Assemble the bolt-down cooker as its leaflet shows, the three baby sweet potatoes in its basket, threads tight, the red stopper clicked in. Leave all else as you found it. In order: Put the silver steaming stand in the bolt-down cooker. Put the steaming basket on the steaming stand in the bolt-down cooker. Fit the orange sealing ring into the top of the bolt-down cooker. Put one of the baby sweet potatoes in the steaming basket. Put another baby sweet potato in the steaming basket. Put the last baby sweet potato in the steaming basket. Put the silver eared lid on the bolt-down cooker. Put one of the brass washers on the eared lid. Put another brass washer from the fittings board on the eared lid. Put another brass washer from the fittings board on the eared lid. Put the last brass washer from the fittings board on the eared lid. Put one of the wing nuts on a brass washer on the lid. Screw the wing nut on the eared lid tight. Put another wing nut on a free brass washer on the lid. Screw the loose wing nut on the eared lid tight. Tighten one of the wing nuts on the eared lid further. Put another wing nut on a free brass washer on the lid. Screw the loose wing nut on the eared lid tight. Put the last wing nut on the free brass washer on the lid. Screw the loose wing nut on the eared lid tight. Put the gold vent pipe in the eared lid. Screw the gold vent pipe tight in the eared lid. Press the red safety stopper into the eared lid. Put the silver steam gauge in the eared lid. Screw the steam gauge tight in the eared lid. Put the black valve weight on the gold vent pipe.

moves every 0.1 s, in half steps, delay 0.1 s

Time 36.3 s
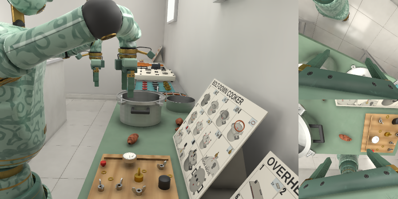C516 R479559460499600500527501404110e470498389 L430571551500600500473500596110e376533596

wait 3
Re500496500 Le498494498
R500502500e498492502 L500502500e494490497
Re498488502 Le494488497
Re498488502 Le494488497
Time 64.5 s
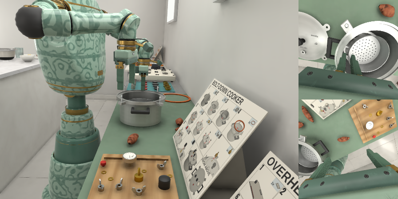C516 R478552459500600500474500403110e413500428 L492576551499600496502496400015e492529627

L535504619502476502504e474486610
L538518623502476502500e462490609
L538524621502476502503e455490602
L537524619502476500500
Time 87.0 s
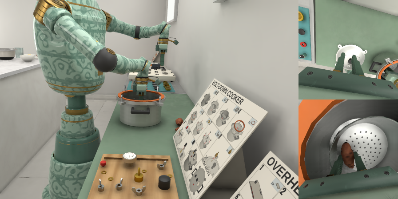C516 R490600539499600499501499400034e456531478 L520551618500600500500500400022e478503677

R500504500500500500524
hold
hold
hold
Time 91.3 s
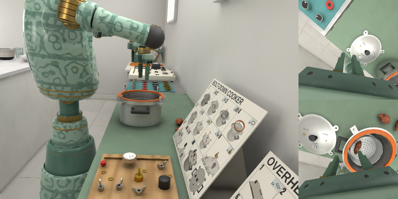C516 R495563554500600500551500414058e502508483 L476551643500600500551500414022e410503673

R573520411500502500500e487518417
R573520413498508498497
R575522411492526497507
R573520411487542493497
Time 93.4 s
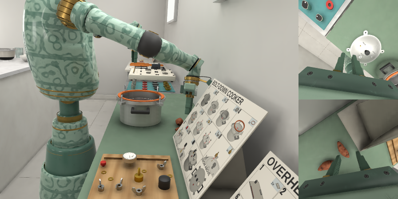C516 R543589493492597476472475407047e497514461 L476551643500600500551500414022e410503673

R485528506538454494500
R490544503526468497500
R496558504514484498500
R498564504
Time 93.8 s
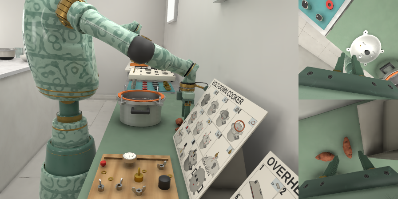C516 R541597493500600499500499400060e491518449 L475551643500600500551500414022e410503673

R498560502502500500500
R500550498
R500530498
R500508500500500498460
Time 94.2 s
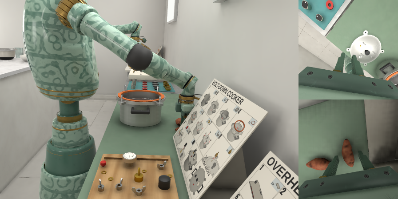C516 R541610494500600500501500400060e489524453 L476551643500600500551500414022e410503673

R498500500500500500460
R498500500500500500460
R500498500500500500468
hold
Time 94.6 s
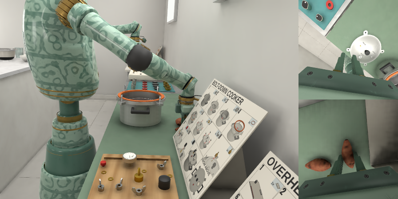C516 R541610494500600500501500400032e489525454 L476551643500600500551500414022e410503673

hold
hold
hold
R498500500
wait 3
R500462498
R498420500
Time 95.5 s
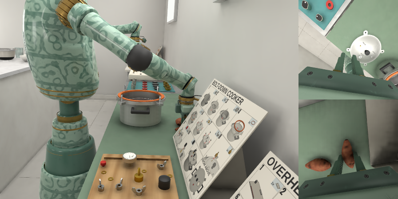C516 R541609494500600500501500400032e489525454 L476551643500600500551500414022e410503673

R494394503
R489382507
R472384519
R453390533
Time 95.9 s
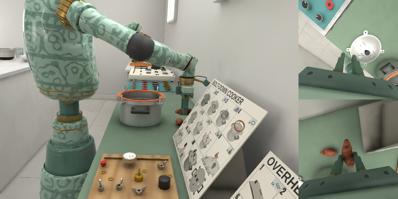C516 R539586495501600500501500400032e490516446 L476551643500600500551500414022e410503673

R437404545498498502500
R425422553498490502500
R414454562500460502500
R405486569500426502500
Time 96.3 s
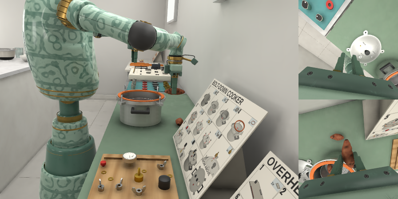C516 R525567506501600500508500400032e492507442 L476551643500600500551500414022e410503673

R403502569498404502500
R409506566498398500500
R420508559500410500500
R435506545500426502500
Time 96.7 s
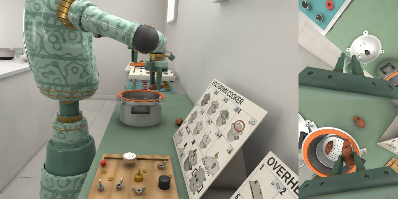C516 R505567521501600499571499430032e494509449 L476551643500600500551500414022e410503673

R464502524500458502500
hold
hold
hold
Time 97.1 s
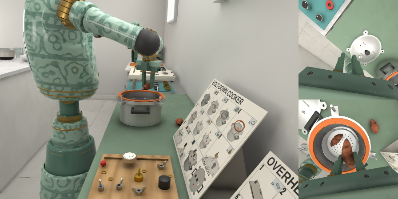C516 R499568526500600500587500451032e496512454 L476551643500600500551500414022e410503673

R500520500
R502542500
R502560498
R500570498
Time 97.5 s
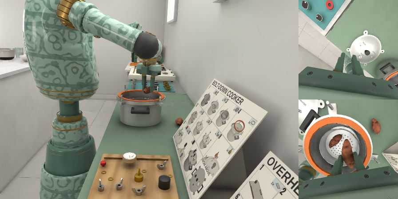C516 R499574526499600499587500451032e495515455 L476551643500600500551500414022e410503673

R500576500502500498500
R500578500
R500574500
R500564500
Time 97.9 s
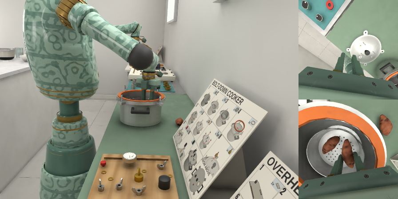C516 R499592525500600500587500451032e490524455 L476551643500600500551500414022e410503673

R500546500
R500526500
R500510500
R500502500500500500514
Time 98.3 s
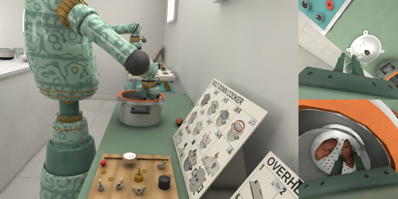C516 R499601525500600500587500451032e488530457 L476551643500600500551500414022e410503673

R500500500500500500513
hold
hold
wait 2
R498458500
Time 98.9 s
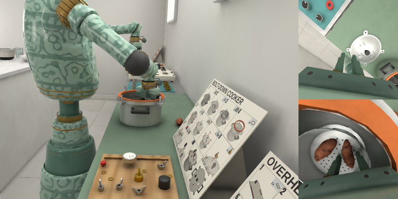C516 R499601525500600500587500451045e488530457 L476551643500600500551500414022e410503673

R500416500
R502392498
R509386495e525442489
R551416488e519454492
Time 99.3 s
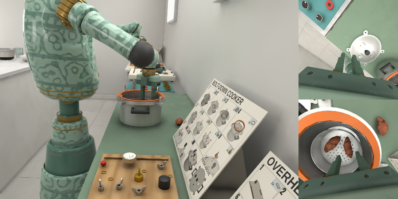C516 R500582526501600501587500451045e491522455 L476551643500600500551500414022e410503673

R595454483498500502505e514470498
R620480479500498502500
R624498476500490500507
R610528480500474498500
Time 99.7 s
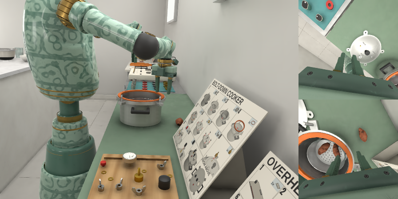C516 R521574521499600500588501452057e495515454 L476551643500600500551500414022e410503673

R593554484500460498503
R563570489500464498500
R534570494500478496500
R514544496500490496500
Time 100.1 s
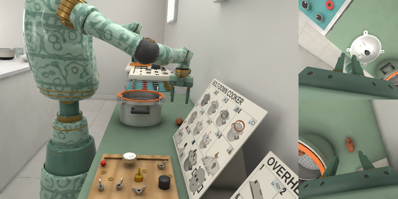C516 R538586518498600500597502475060e495520462 L476551643500600500551500414022e410503673

hold
hold
hold
R500528500
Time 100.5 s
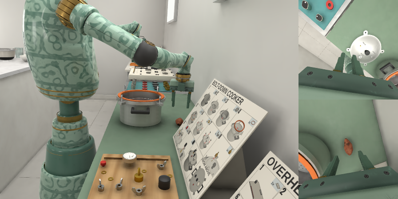C516 R539589518500600500597500477060e494522464 L476551643500600500551500414022e410503673

R500556502
R500566502
R500562502
R500560500
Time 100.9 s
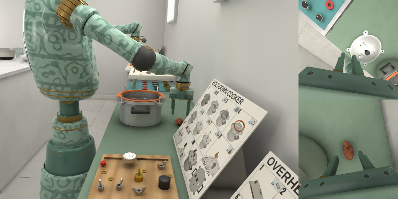C516 R539601518499600499597500477060e493527467 L476551643500600500551500414022e410503673

R500552500502500498500
R498530500
hold
hold
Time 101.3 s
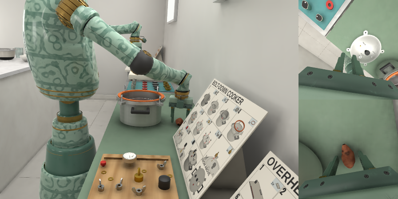C516 R539610518500600500597500477060e491531471 L476551643500600500551500414022e410503673

R500500498
hold
R500500500500500500460
R498500500500500500460
R498498500500500500460
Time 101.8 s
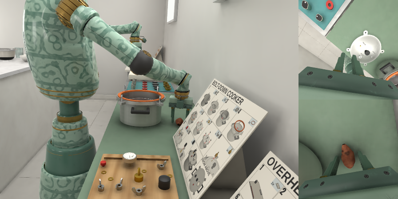C516 R539610518500600500597500477042e491531471 L476551643500600500551500414022e410503673

R500498500500500500490
R500498500500500500490
R500498500500500500490
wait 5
R498460500
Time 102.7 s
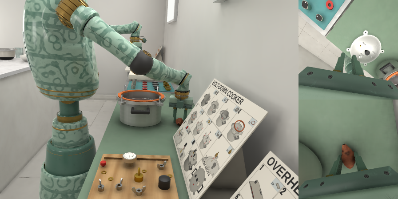C516 R539610518500600500597500477036e491531471 L476551643500600500551500414022e410503673

R496418500500496500500
R486392500500484500500
R474382501500468502500
R462378502498452502500
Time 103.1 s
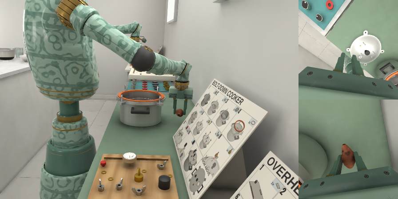C516 R538595518501600501598499482036e493526464 L476551643500600500551500414022e410503673

R450384504498440502500
R426416506498426502500
R405446511498418502500
R387466513498444502500
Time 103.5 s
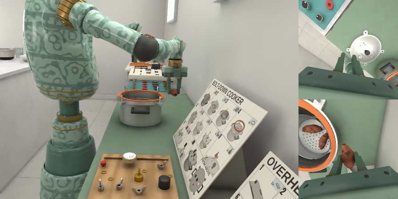C516 R527572520501600501596499526036e494516455 L476551643500600500551500414022e410503673

R377480514498478502500
R373496514
R373506514
R391508512
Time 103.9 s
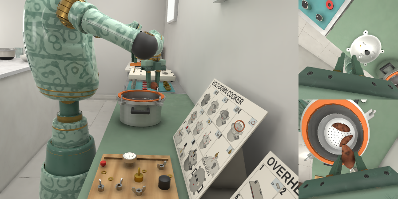C516 R501567523501600500586499550036e494515452 L476551643500600500551500414022e410503673

R415506509
R452502503
R484500500
hold
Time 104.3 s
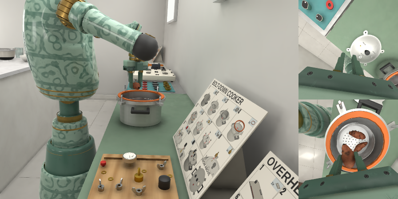C516 R484568525501600500586499550036e494516455 L476551643500600500551500414022e410503673

hold
R498520502
R498542502
R498560500
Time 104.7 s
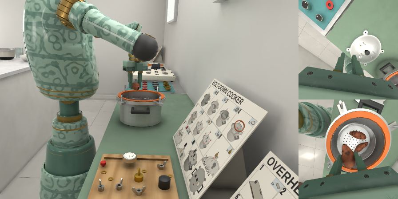C516 R483570525500600500586500550036e494517455 L476551643500600500551500414022e410503673

R498570500e469550495
R500576500
R500578500
R500572500
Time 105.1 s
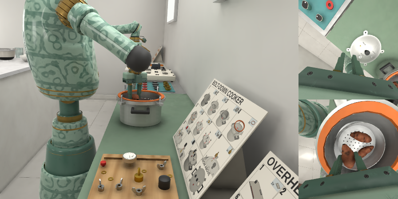C516 R483585526499600499586501550036e488527455 L476551643500600500551500414022e410503673

R500564500
R500546500
R500524500
R500510500
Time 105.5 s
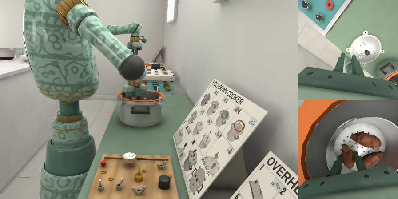C516 R483599525500600500586500551036e483534455 L476551643500600500551500414022e410503673

R500502500502500500514
R500500500500500500513
hold
hold
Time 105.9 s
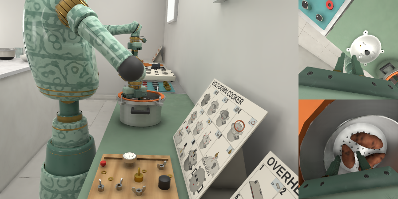C516 R483601525500600500586500550049e483535455 L476551643500600500551500414022e410503673

hold
hold
R498462500
R498422500
R500398498
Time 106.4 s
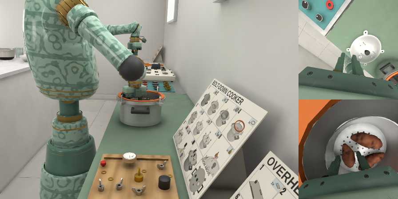C516 R483597526500600500586500550049e484533455 L476551643500600500551500414022e410503673

R505388491
R525400469
R548420446
R564438428
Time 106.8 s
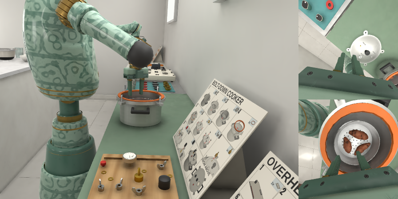C516 R485575523501600500586499550049e491520451 L476551643500600500551500414022e410503673

R574448419e475456424
R577454417
R577456415500500500500
R575456417
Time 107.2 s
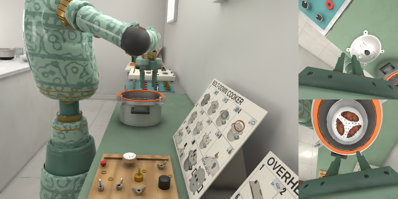C516 R501563506500600500586500550049e486510436 L476551643500600500551500414022e410503673

R574456419
R563464433
R549472448
R527484471
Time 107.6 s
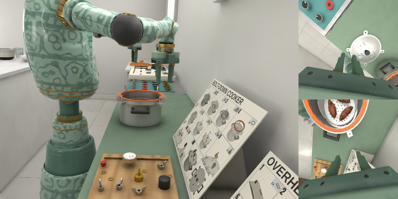C516 R517554489500600501586500551049e481502427 L476551643500600500551500414022e410503673

hold
hold
hold
hold
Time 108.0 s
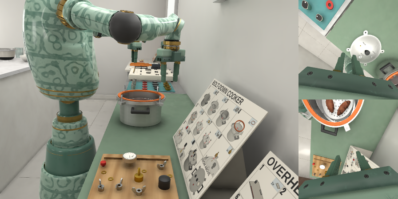C516 R520552485500600500586500551049e480501426 L476551643500600500551500414022e410503673

B500499500
B499493493
B496483482
B493473472
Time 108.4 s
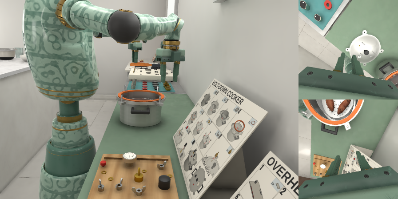C516 R519552482500600499587500549049e479501424 L478552641500600500549500413022e411503671

B492467466
B492467466
B493473472
B496483482
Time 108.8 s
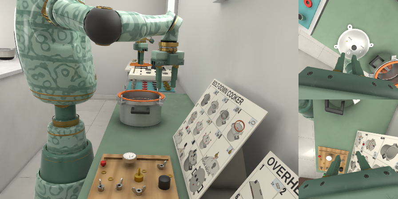C516 R513552454500600500592500540049e468501403 L488551616500600500541500409022e424503656

hold
hold
hold
hold
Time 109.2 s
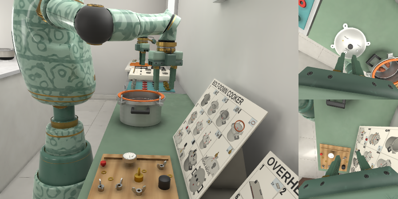C516 R512552450500600500592500538049e464501397 L489551613500600500539500408022e428503651

hold
hold
hold
hold
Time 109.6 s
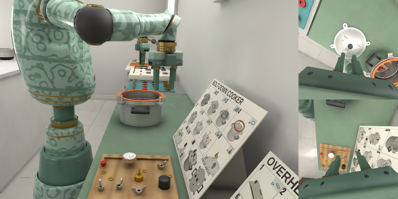C516 R512552450500600500592500538049e464501397 L489551613500600500539500408022e428503651

hold
hold
B501500500
B503501500
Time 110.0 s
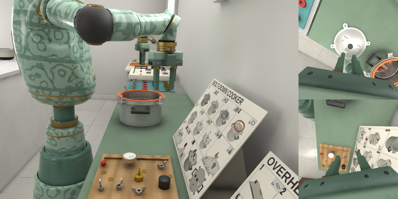C516 R512552450500600500592500538049e464501397 L489551613500600500539500408022e428503651

B504501499
hold
hold
hold
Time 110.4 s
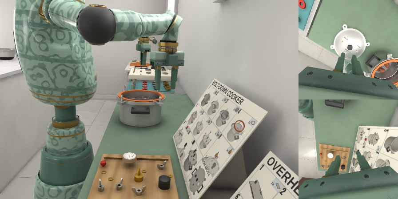C516 R513552450500600500592500538049e465501397 L491551613500600500539500408022e429503651

hold
hold
hold
hold
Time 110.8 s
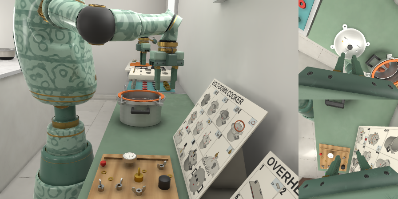C516 R513552450500600500592500538049e465501397 L491551613500600500539500408022e429503651

hold
L493536491500538500534
L486576481500570500538
L481600476500554500500
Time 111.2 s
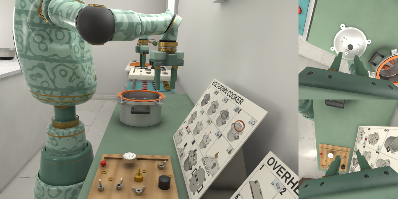C516 R513552450500600500592500538049e465501397 L490557611500600500520500402052e429504651

L481608474500524500500
L481598476500510500500
L486574481
L491540491
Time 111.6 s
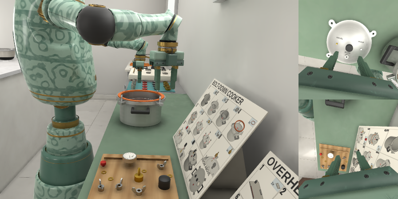C516 R513552450500600500592500538049e465501397 L486578606499600500500500400060e427515648

L496512498
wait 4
L500498500
hold
hold
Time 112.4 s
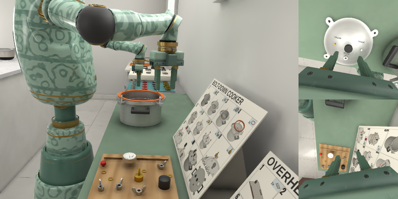C516 R513552450500600500592500538049e465501397 L485582605500600500501500400060e427518647

L500526498
L500554498
L500566498
L500564500
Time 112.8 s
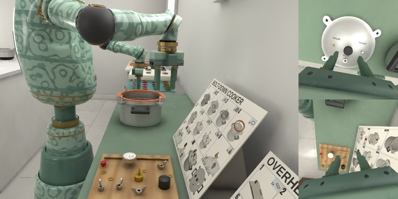C516 R513552450500600500592500538049e465501397 L485589605500600500501500400060e427521646

L498560498
L498552500
L498530500
hold
